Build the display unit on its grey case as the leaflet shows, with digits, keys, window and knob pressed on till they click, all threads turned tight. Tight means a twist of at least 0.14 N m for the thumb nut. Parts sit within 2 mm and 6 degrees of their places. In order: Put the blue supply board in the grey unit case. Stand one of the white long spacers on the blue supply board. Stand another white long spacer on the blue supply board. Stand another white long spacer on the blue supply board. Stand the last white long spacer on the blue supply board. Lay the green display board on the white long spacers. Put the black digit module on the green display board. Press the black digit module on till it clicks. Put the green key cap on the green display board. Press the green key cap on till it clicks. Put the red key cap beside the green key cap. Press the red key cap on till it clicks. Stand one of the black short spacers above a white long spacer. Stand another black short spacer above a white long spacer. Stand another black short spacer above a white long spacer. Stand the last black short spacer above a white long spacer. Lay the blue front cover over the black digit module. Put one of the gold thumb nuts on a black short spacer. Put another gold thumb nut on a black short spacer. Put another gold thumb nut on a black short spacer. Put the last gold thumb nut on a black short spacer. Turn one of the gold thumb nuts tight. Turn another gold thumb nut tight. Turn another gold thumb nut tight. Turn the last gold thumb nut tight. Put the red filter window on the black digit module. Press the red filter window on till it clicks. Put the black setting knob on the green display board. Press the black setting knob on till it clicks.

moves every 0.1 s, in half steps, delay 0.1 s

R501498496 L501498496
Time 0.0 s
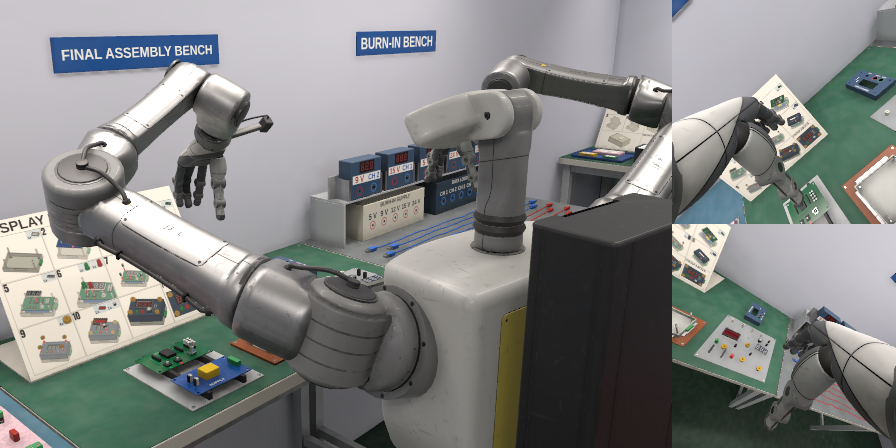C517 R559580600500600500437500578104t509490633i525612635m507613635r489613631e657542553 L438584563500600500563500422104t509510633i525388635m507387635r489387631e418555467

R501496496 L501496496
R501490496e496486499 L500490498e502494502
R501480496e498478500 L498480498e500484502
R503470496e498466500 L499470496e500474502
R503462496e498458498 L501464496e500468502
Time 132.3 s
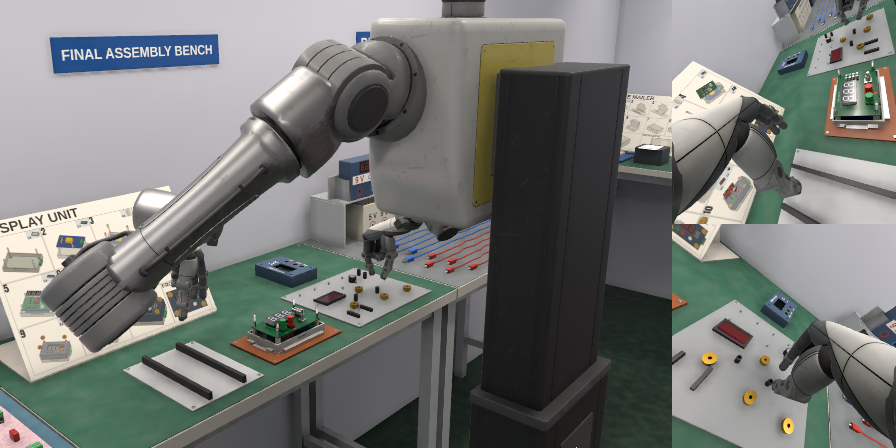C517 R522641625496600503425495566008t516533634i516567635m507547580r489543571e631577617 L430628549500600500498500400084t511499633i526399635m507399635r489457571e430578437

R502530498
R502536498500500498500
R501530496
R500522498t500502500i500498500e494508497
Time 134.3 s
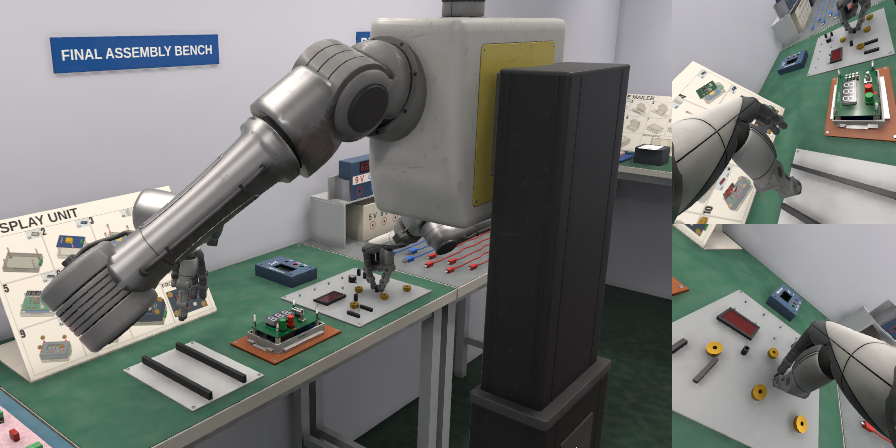C517 R522647624496600503425495566000t517539634i517560635m507547570r489545561e629581615 L430628549500600500498500400084t511499633i526399635m507399635r489457571e430578437

R455466452t500508497r500501499e457532501
R436466433t500508498r500501499e432552495
R426466423500502500500t500508498e415564486
R418468418t500508498e400568477
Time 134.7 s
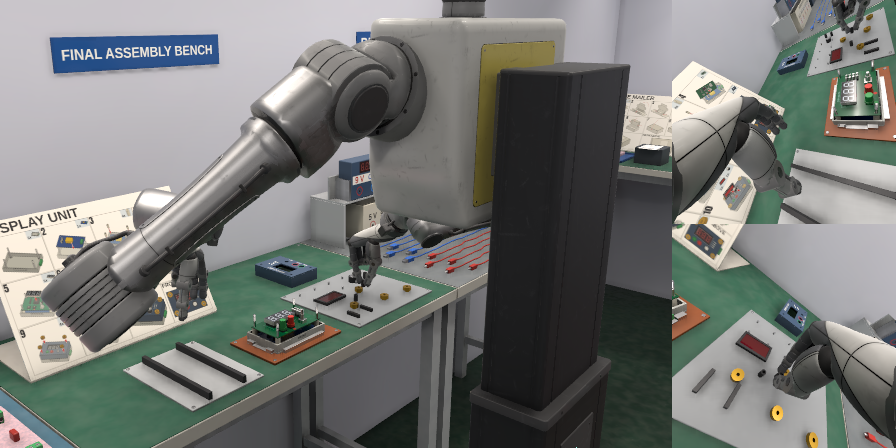C517 R512641614496600503425495566000t517539634i517560635m507548568r489546560e622587614 L430628549500600500498500400084t511499633i526399635m507399635r489457571e430578437

R418472418t500508497e395564472
R418476418t500508497e390558466
R418478418t500508498e387552461
R419478416500502500500t500508498e384546456
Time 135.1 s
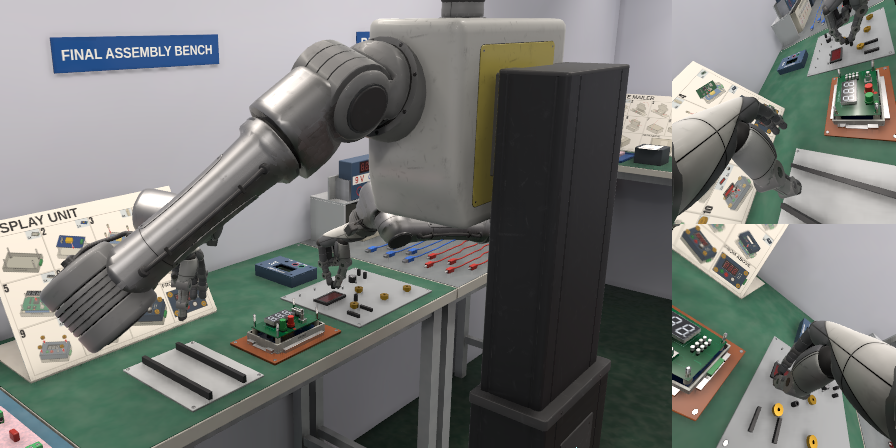C517 R495635598496600503426495567000t517539634i517560635m507548568r489546560e601600608 L430628549500600500498500400084t511499633i526399635m507399635r489457571e430578437

R419480416t500508498i501493498e384538452
R419480416t500508497e387528449
R418484418t500508498e389520447
R418486418500502502500t500508497e394512444
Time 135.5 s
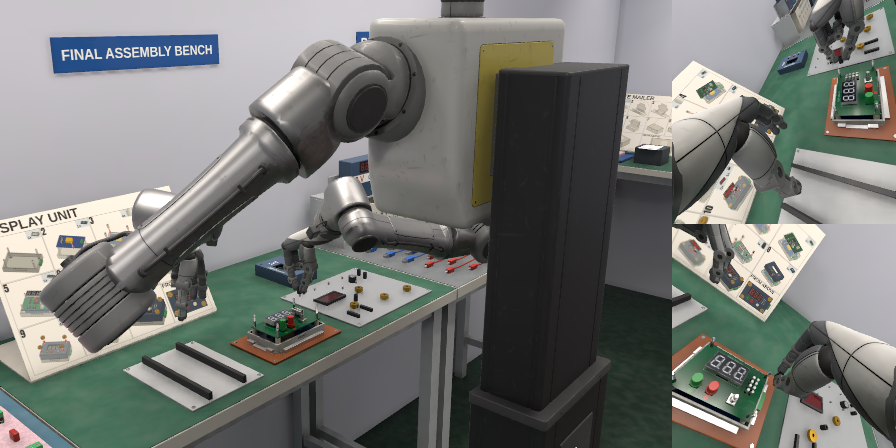C517 R477632580497600504426495567000t517540634i517561635m507548568r489546560e577608598 L430628549500600500498500400084t511499633i526399635m507399635r489457571e430578437

R422490420t500508498e400506443
R433496428t500508497e417500448
R446504444t500507498i502492497e438498457
R467512466t500507498e466498474
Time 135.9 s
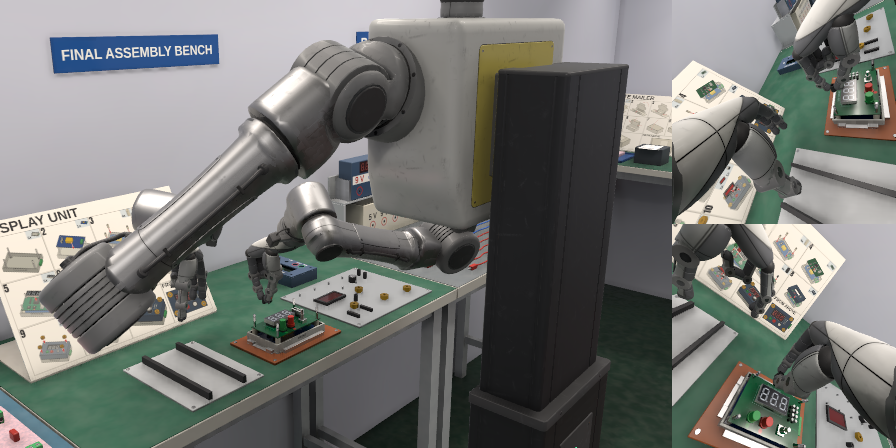C517 R462630565497600504427495568000t517540634i517561635m507548568r489546560e557610587 L430628549500600500498500400084t511499633i526399635m507399635r489457571e430578437

R487520484t499507498e488500488
R499516496t500508498
Rt500508498
Rt500508498i500493498
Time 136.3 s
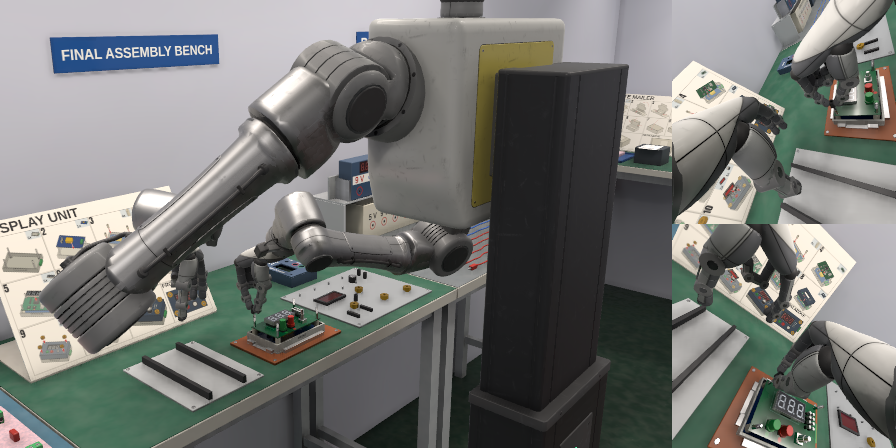C517 R458634561496600504427495568000t517539634i518560635m507548568r489546560e553610583 L430628549500600500498500400084t511499633i526399635m507399635r489457571e430578437

Rt500508497
Rt500508497
Rt500507497
R504498501t500507498i502491497
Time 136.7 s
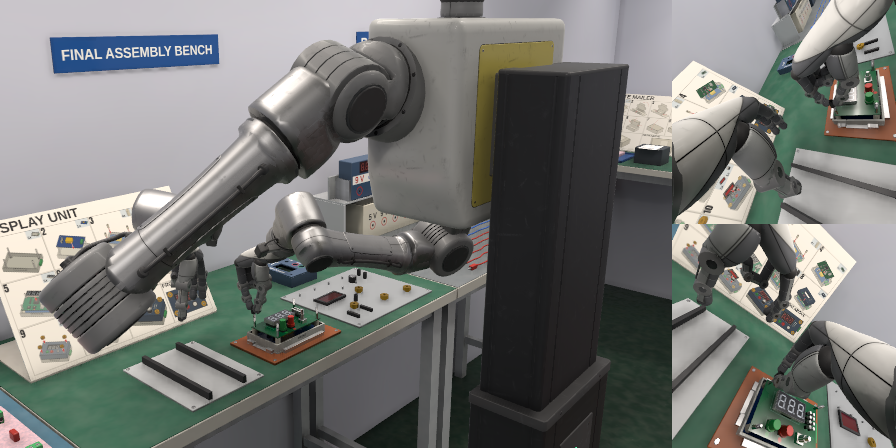C517 R458634561496600504427495568000t517540634i517561636m507548568r489546560e553610583 L430628549500600500498500400084t511499633i526399635m507399635r489457571e430578437

Rt500507498
R504498503t499507498
Rt500508498
Rt500508498
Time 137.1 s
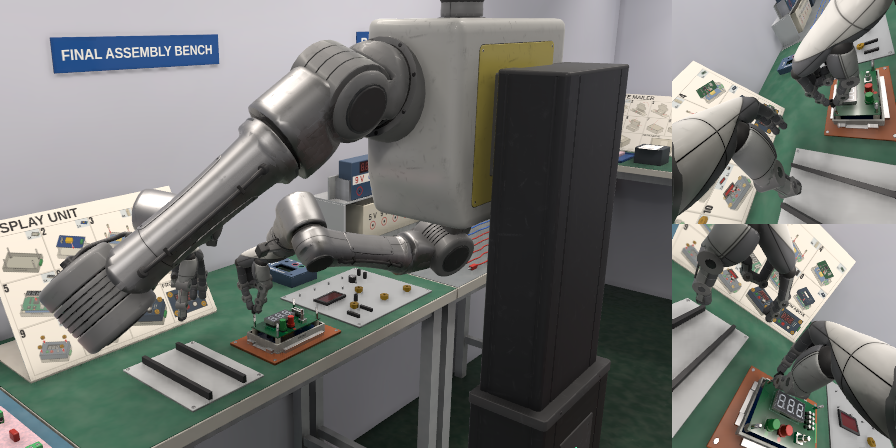C517 R458634562496600504427495568000t517540634i518561635m507548568r489546560e553610583 L430628549500600500498500400084t511499633i526399635m507399635r489457571e430578437

Rt500508498
Rt500508497i501492497
Rt500508497
Rt500508497
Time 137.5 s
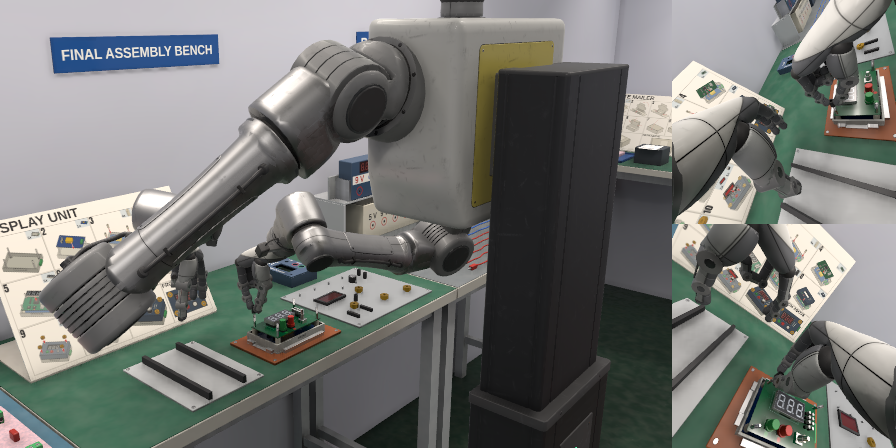C517 R458634562496600503427495568000t517540634i518561635m507548568r489546560e553610583 L430628549500600500498500400084t511499633i526399635m507399635r489457571e430578437

Rt500508498
Rt500508498
Rt500508498
Rt500508498
